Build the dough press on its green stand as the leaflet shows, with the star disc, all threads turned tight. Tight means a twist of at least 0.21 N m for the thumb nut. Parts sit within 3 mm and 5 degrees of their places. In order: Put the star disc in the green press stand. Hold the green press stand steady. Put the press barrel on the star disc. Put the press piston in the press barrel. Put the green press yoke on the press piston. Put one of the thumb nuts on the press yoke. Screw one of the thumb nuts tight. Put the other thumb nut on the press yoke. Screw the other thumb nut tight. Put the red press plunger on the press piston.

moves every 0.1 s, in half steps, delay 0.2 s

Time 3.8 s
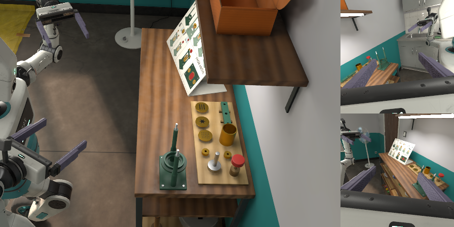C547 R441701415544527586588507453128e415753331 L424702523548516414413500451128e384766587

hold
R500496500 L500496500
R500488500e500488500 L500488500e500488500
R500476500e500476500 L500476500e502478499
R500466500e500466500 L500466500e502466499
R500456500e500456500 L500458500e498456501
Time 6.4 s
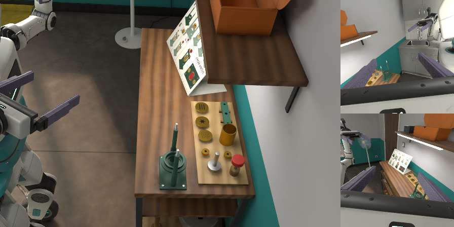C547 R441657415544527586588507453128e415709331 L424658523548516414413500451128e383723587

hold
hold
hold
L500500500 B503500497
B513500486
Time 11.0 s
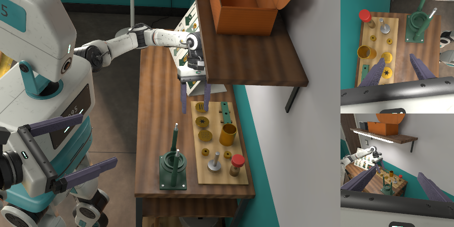C547 R473656375574527562562507422128e416708307 L545754489506594468403498476076e488720555

L543562557534496505500e532508470
L537552560534496505500e528496476
L526546547525498505500
L517544529515498503500
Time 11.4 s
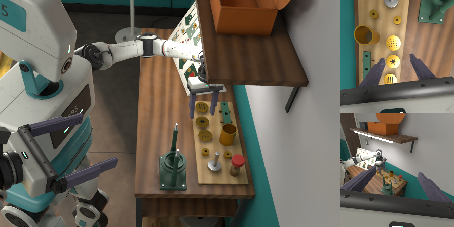C547 R473657375574527562562507422128e416709307 L554768501501600493404499473076e495722549

L509528513
L503508505504500498500
hold
hold
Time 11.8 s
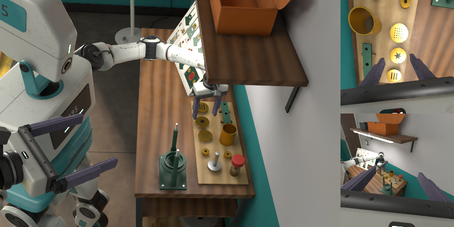C547 R473656375574527562562507422128e416709307 L556774505499600500404499472076e497724547

L497524499
L495548498
L495546498
L497530499
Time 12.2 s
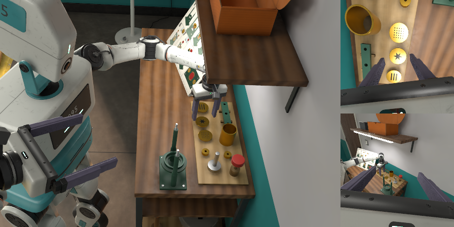C547 R473656375574527562562507422128e416709307 L556778505500600500404500472076e496724547

L500514500
L500504500
hold
L500500500500500500494
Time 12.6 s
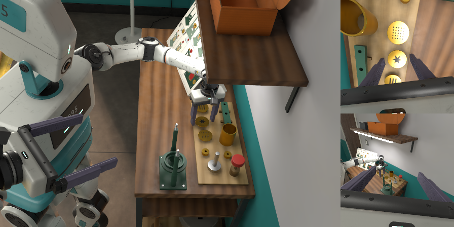C547 R473656375574527562562507422128e416709307 L555784505500600500404500472076e495726548

L500500500
hold
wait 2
L500500500500500500494
hold
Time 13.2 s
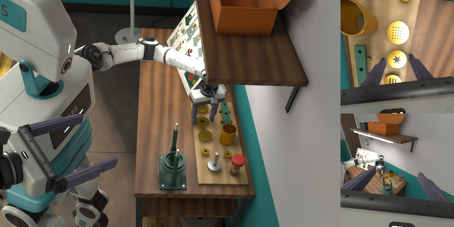C547 R473656375574527562562507422128e416709307 L555784505500600500404500472070e495726548

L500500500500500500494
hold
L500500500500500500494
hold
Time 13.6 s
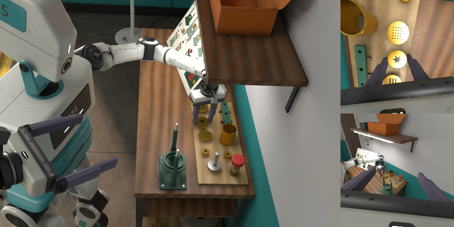C547 R473656375574527562562507422128e416709307 L555784505500600500404500472058e495726548

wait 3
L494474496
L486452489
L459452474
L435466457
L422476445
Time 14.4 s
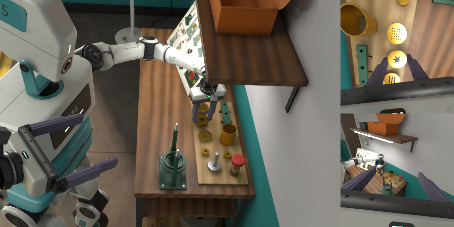C547 R473656375574527562562507422128e416709307 L553777503500600500404500472059e494724549

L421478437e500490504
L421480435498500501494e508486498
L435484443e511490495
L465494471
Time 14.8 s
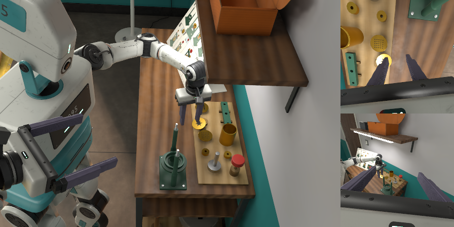C547 R473656375574527562562507422128e416708307 L538772492501600501404501472053e494722550

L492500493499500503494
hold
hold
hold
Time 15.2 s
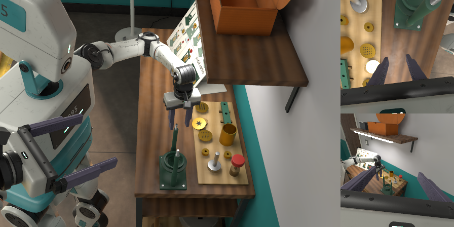C547 R473656375574527562562507422128e416709307 L529770485501600500404501472053e495721549

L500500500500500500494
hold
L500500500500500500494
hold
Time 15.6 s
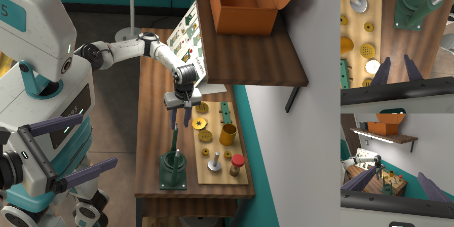C547 R473656375574527562562507422128e416709307 L529770485500600500404500472042e495721549

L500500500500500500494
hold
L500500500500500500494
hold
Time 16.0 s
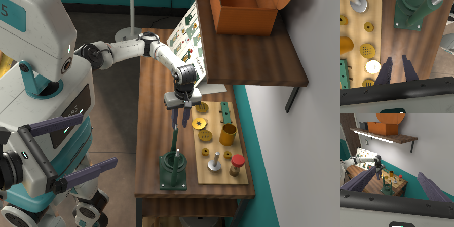C547 R473656375574527562562507422128e416709307 L529770485500600500404500472030e495721549

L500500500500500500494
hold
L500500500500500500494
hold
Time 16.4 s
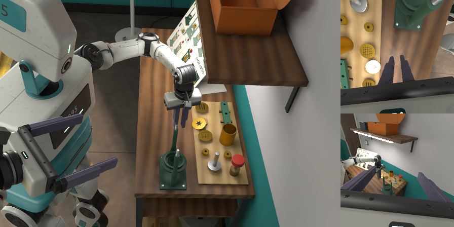C547 R473656375574527562562507422128e416709307 L529770485500600500404500472018e495721549

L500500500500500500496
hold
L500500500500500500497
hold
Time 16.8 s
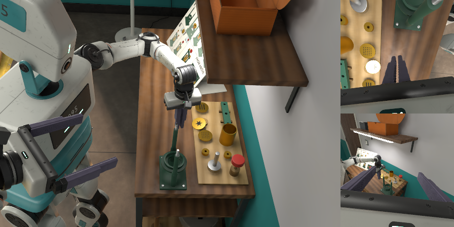C547 R473656375574527562562507422128e416709307 L529770485500600500404500472006e495721549

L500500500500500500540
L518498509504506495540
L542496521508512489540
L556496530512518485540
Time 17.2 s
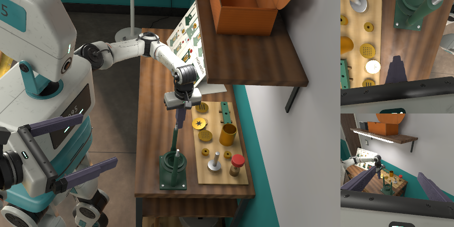C547 R473656375574527562562507422128e416709307 L530770485501600501404501473000e496721549

L559500537515520481540
L553508542514522479540
L543516545514522479535
L534524541512516485500
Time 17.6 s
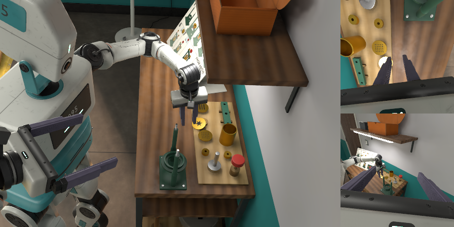C547 R473656375574527562562507422128e416709307 L542770492514599509402515487051e495719550

L528530533506510490500
L518524522502506495500
L507508510501502497500
hold
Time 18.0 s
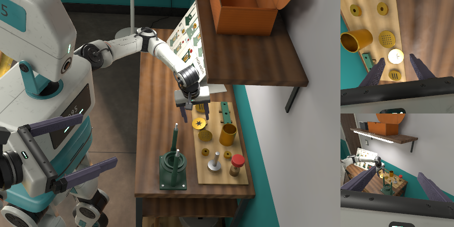C547 R473656375574527562562507422128e416709307 L548775500524596514403524499076e492718553

hold
L499500498
hold
L502506499
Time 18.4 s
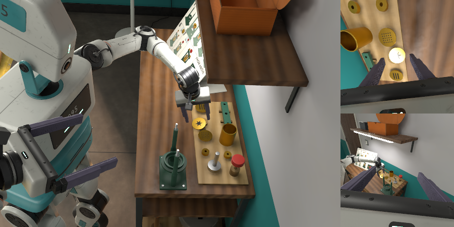C547 R473656375574527562562507422128e416709307 L549776501525596514403526500076e491717554

L508526503
L512542505
L509538504
L506526504
hold
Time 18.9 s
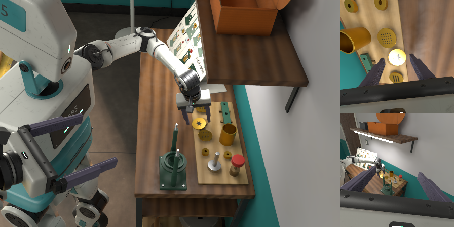C547 R473656375574527562562507422128e416709307 L551782502525596514403525500076e491719554

hold
L500500500500500500494
hold
hold
hold
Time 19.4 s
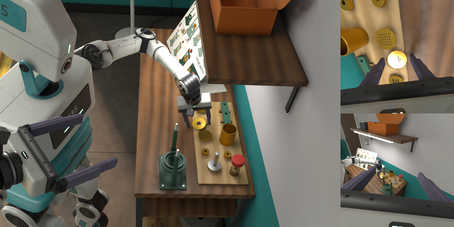C547 R473656375574527562562507422128e416709307 L552784502525596514403525500076e491720554

L500500500500500500494
hold
L500500500500500500494
hold
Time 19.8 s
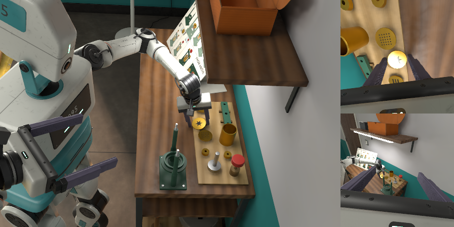C547 R473656375574527562562507422128e416709307 L552784502525596514403525500064e491720554

L500500500500500500494
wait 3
L495474498
L483450493499498503500
L455448478495492507500
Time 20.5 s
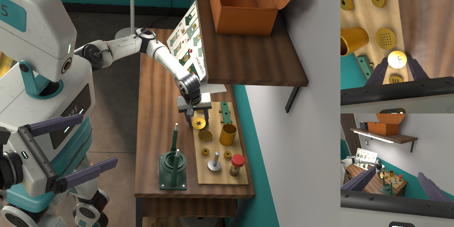C547 R473656375574527562562507422128e416709307 L551784502525596514403525500059e491720554

L427460463492488511500
L417468453492486511500
L416472442492488511500
L421476433496492509500e531516468
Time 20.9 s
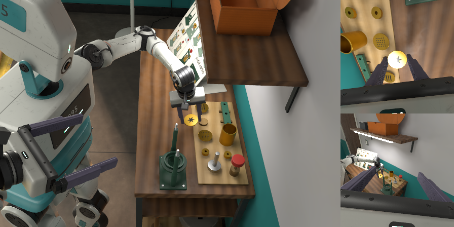C547 R473656375574527562562507422128e416709307 L537772495518598511402519491059e492718554

L423480429e543504460
L426484426499500503500e549494455
L427484423e554494443
L430486421e559490431
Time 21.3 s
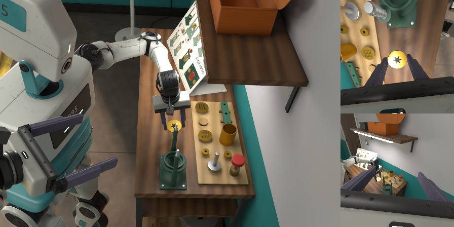C547 R473657375574527562562507422128e416708307 L522768481515598510402516487059e497719548

L435486421e562478419
L439486417e562466405
L451484413496498502500e553458401
L487482414495492507500e538448424
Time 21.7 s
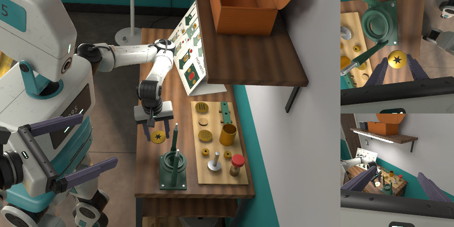C547 R473657375574527562562507422128e416708307 L505765462514599510402515488059e514714526

L528484423491486514500e520442460
L565488447488484515500e504454498
L586490470489486513500e497480513
L582498485489490510500
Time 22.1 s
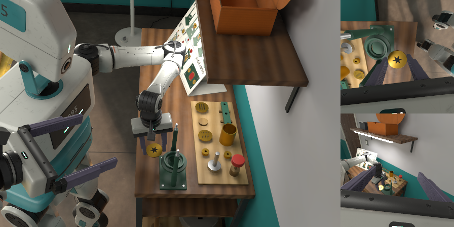C547 R473656375574527562562507422128e416708307 L510761446505600506403507479059e519703515

L564506489492492506500
L538518494
L514526497
L503518501
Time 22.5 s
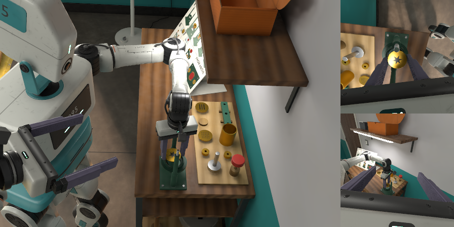C547 R473656375574527562562507422128e416708307 L523763443499600501404499472059e519704517

hold
L500500500
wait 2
L500504500
L501510502
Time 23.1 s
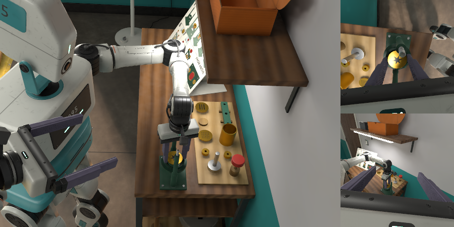C547 R473656375574527562562507422128e416708307 L524765443500600501404500472059e519705517

L501510502
L502508499
L500506500
hold
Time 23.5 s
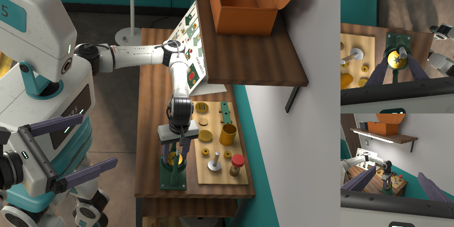C547 R473656375574527562562507422128e416708307 L524767443500600501404500472059e518706517

hold
L500502500500500500510
L500502500500500500508
hold
hold
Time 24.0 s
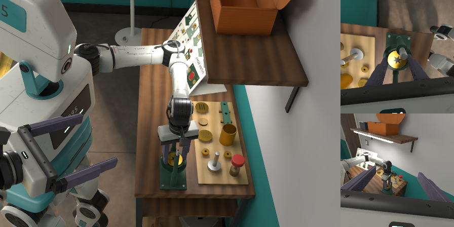C547 R473656375574527562562507422128e416709307 L524767443500600500404500472059e518706518

hold
hold
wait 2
L513484504496496497500
L530468507493492495500
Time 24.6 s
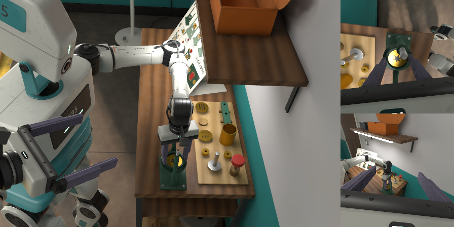C547 R473656375574527562562507422128e416709307 L524767443500600500404500472066e518706518

L556466512486486489500
L577476519479480486515
L583480527477478485500
L581482535476478483500
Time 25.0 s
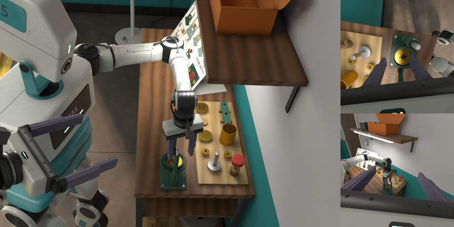C547 R473656375574527562562507422128e416708307 L531762444505600494406502466066e517704522

L577484548476478483500
L570490563477478485500
L558496569478478484500
L547500570477478482500
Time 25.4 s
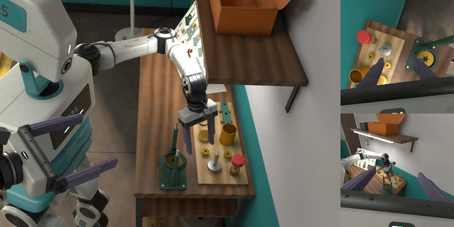C547 R473656375574527562562507422128e416709307 L551758454520595476415505448081e506705541

L543504575476478483500
L544506581476478483500
L543508588476478483500
L542510586478478484500
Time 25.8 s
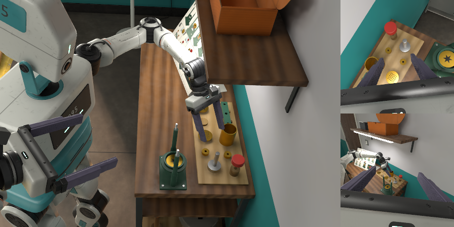C547 R473656375574527562562507422128e416709307 L561758469535587466424504435081e495705553

L539518563483484489500
L533524535489490492500
L522516516495494496500
hold
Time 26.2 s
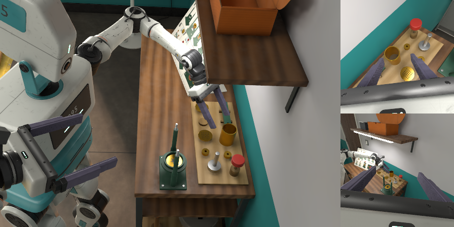C547 R473656375574527562562507422128e416709307 L571761487550576458436500423081e480702564

hold
hold
hold
hold
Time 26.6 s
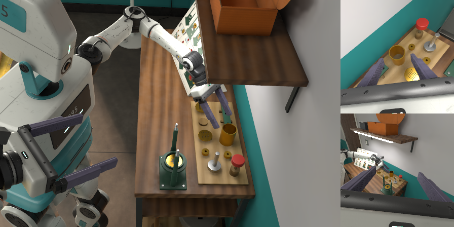C547 R473656375574527562562507422128e416708307 L572763488552575458437500422081e480702564

L501500497
hold
L501500497
hold
hold
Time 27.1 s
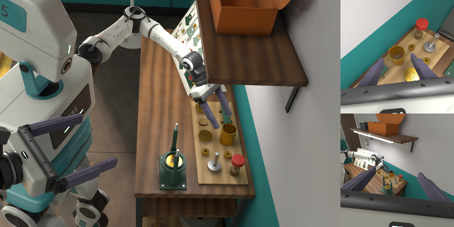C547 R473656375574527562562507422128e416708307 L573763488552575458437500422081e480702563

hold
L512518492
L525534483
L528538479
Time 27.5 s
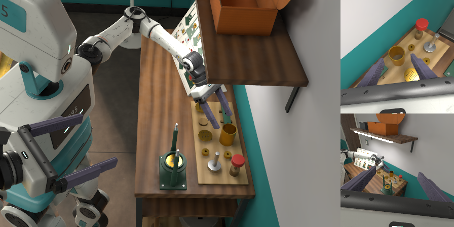C547 R473656375574527562562507422128e416708307 L574764487552575458437500422081e482703563

L523534484
L518526486e519506488
L512518489
L508508494
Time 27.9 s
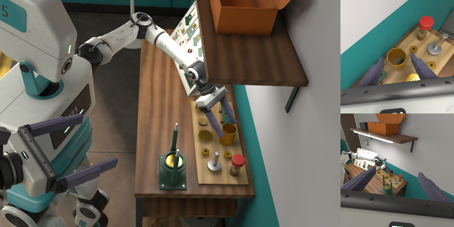C547 R473656375574527562562507422128e416708307 L578771483552575458437500422081e487706559

hold
L500500500
L500500500499500498460
L500500500500500500460
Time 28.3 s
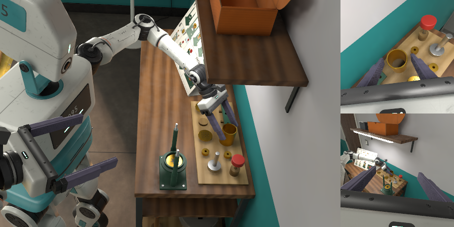C547 R473656375574527562562507422128e416708307 L580773482552575458437500422081e489707558

L498500501500500500460
L500500500500500500460
L500500500500500500460
L500500500500500500490
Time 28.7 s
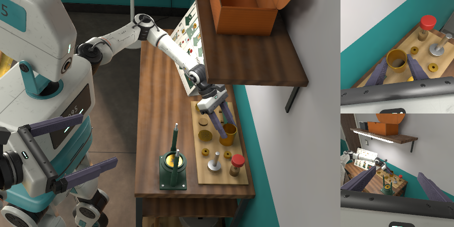C547 R473656375574527562562507422128e416708307 L580773482552574458437500422058e489707558

L500500500500500500490
L500500500500500500490
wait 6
L501500502
hold
hold
L495474498
L486446491500502500500
